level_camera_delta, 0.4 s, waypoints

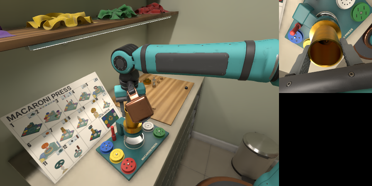R -46 371 454, 0 100 0, 98 0 18, 57. Camera 559, -2 52 85, 100 4 0

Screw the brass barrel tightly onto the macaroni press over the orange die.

R500502500500620500490
